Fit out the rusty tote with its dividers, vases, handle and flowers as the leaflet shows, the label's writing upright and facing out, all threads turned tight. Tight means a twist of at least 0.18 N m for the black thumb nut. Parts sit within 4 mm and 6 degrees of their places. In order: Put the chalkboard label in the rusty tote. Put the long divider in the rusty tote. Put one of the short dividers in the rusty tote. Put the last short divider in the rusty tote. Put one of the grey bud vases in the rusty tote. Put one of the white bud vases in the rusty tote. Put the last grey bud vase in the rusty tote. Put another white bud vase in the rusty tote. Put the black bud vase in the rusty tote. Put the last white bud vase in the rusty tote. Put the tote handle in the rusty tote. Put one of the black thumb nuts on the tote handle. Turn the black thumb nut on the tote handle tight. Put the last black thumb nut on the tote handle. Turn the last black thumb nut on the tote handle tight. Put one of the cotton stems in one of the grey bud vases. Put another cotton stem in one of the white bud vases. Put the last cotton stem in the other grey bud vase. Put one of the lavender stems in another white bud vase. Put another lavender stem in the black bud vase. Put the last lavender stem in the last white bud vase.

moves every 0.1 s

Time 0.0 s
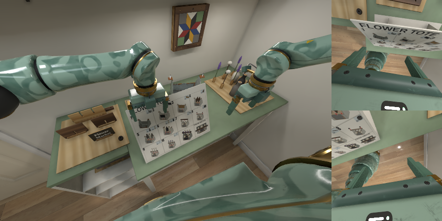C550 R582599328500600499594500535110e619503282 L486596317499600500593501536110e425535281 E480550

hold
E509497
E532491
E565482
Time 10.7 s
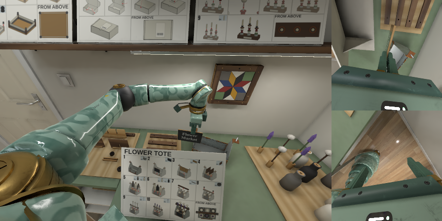C535 R631605216500600499582500443110e614510160 L534607351500600500521500598004e464551337 E535534

B519501434
B516500443
B513500455
B509501470
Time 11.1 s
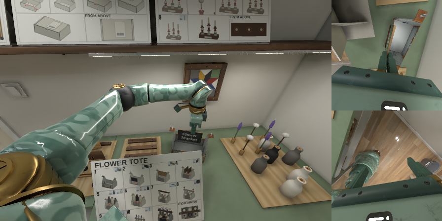C535 R631606216499600499582500443110e613510160 L534608351500600500521500598004e463551337 E535534

B504500485
hold
hold
hold
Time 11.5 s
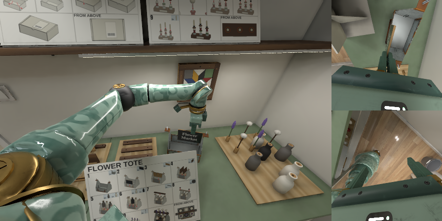C535 R631606216500600499582500443110e614510160 L534607351500600500521500598004e464551337 E535534

hold
L496515500
L492530499500499500500
L490537499
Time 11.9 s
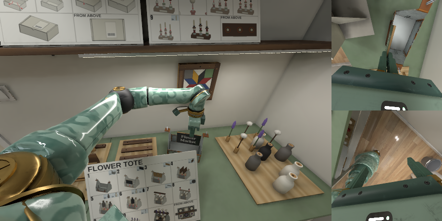C535 R631606216500600499582500443110e614510160 L533614351500600500520500598004e462555337 E535534

L491534499500499500500
L493525499
L496514499
L498506500
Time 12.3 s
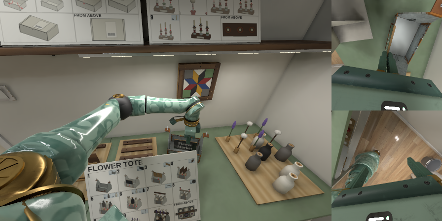C535 R631606216500600499582500443110e614510160 L530625351500600500519500598004e460561336 E535534

L499502500
hold
hold
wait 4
L500509501
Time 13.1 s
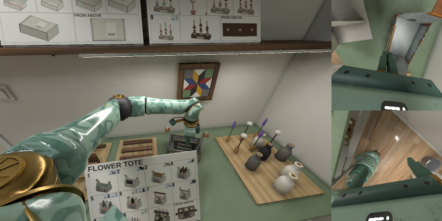C535 R631606216500600499582500443110e614510160 L530626351500600500519500598004e460561336 E535534

L500518503500500499500
L501521503
L501518502
L500515501
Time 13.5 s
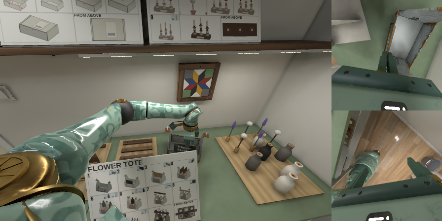C535 R631606216500600499582500443110e614510160 L530634352501600500520500598004e461565335 E535534

L499512502
L500511502
L500511501
L500512501
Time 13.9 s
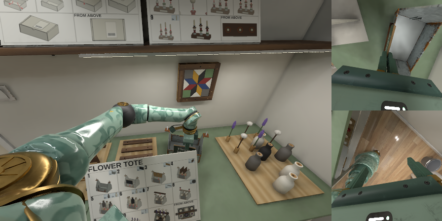C535 R631606216500600499582500443110e614510160 L530639353501600500520500598004e462568335 E535534

L500514500
L500518499
L500520499
L499517500
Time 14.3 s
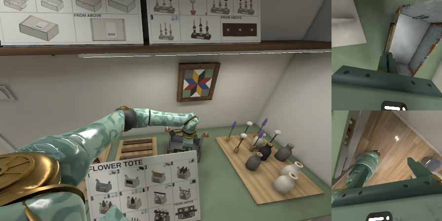C535 R631606216500600499582500443110e614510160 L530647353501600500520500598004e463572333 E535534

L499511499
L500506499
L500503500
hold
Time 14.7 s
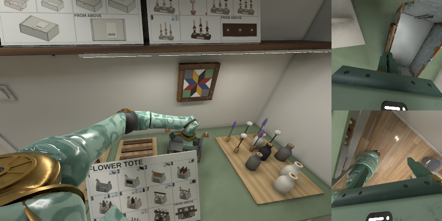C535 R631606216500600499582500443110e614510160 L530650353501600500520500598004e464574333 E535534

L499502500
hold
hold
L500500500
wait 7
L500500500500500500512
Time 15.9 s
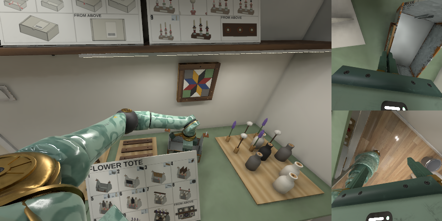C535 R631606216500600499582500443110e614510160 L530650353501600500520500598004e464574333 E535534

hold
hold
hold
L499496499
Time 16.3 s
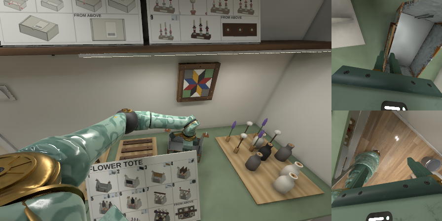C535 R631606216500600499582500443110e614510160 L530650353501600500520500598016e464574333 E535534

L497486499
L491477501
L474476502499499500500
L458479503499497500500
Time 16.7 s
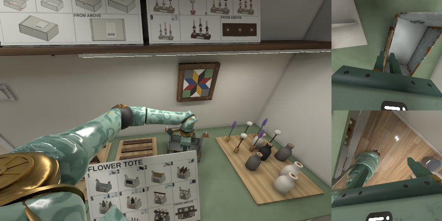C535 R631606216499600499582500443110e613510160 L525642353501600500519500598016e457569335 E535534

L450481504500496500500
L448483504500497500500
L447486504499497500500
L447488504499497501500
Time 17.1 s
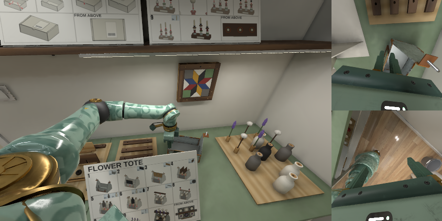C535 R631606216499600499582500443110e614510160 L504635355502600500514500599016e436564334 E535534

L446491504500497501500
L446492504500497500500
L446494504499497500500
L446496504499497501503
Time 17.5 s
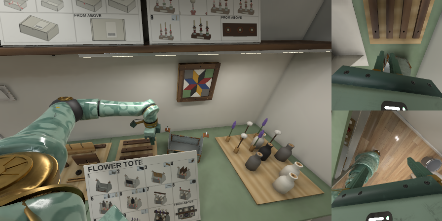C535 R631606216499600499582500443110e614510160 L484631356502600500510500599016e416559328 E535534

L446497504500497501500
L446498504500497501514
L446500504500497500500
L446502504500496500506
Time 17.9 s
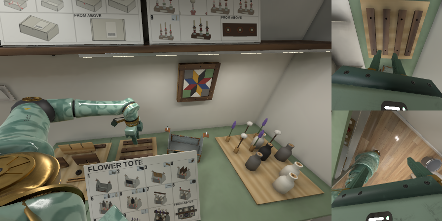C535 R631606216500600499582500443110e614510160 L458631358501600500505500600030e401554318 E535534

L446502504500496501500
L447503504499497501500
L447504504500497500500
L446505503500497500500
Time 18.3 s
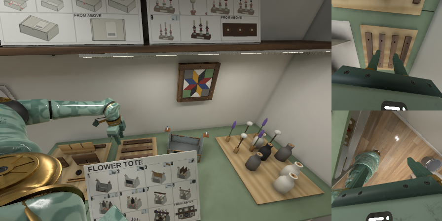C535 R631606216500600499582500443110e614510160 L437632359501600499501501600036e392549308 E535534

L446505503500497500500
L447506504500497501500
L447506504500497501500
L447507504500497500500
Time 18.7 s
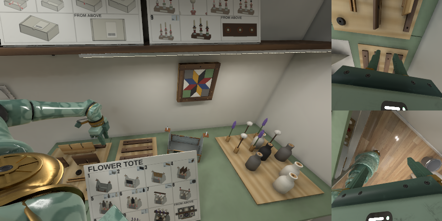C535 R631606216500600499582500443110e614510160 L411635360501600499495501600036e387546302 E535534

L447507504500497500500
L447508504500497500500
L448508504500497500500e499505499
L448508503500497501500
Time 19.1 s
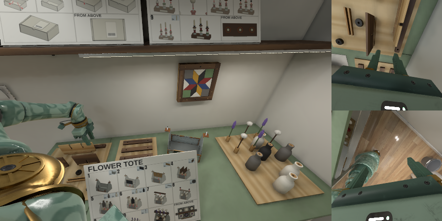C535 R631605216500600499582500443110e614510160 L391637362501600499492501600036e387546301 E535534

L448508503500496501500
L449508503500496500500
L456508503
L464506503501498501500
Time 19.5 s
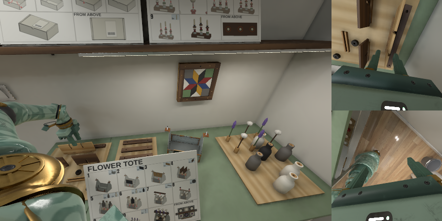C535 R631605216500600499582500443110e614509160 L367641363502600499486501599036e390550305 E535534

L477504501
L488502501
L494500500
L497500500
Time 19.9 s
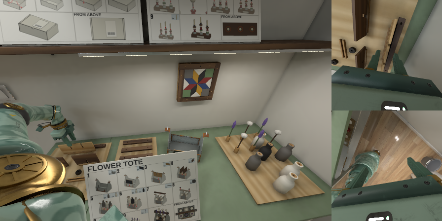C535 R631605216500600499582500443110e613509160 L360642364501600500485501599036e392553308 E535534

hold
hold
hold
L500511500
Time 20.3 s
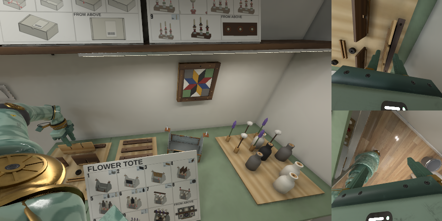C535 R631605216500600499582500443110e613509160 L360642363501600500485501599036e392553309 E535534

L499521500
L499521501
L500513500
L500507499
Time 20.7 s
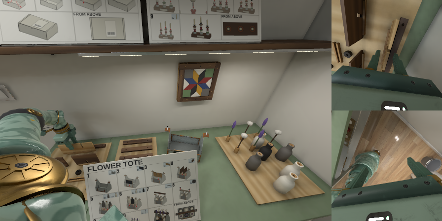C535 R631605216500600499582500443110e614509159 L360649363501600499485501599036e396560312 E535534

L500503500
L500501500
hold
hold
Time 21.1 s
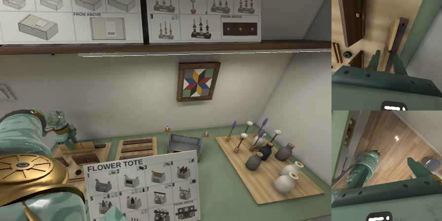C535 R631605216500600499582500443110e613509160 L360650364500600500485501599036e397561312 E535534

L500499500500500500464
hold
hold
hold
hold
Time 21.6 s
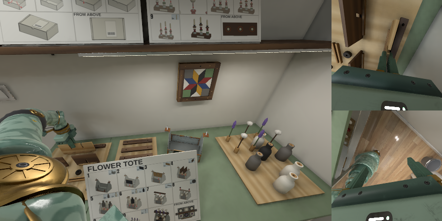C535 R631605216500600499582500443110e613509160 L360650364500600500485501599005e397561312 E535534

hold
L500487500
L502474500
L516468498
